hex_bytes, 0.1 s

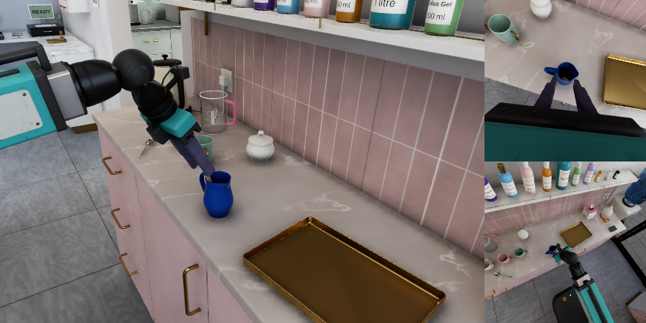R -87 387 739, 38 87 32, 69 -3 -73, 43. Camera 1413, 1 45 89, 100 -1 0

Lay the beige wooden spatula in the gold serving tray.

800800800800800800E73
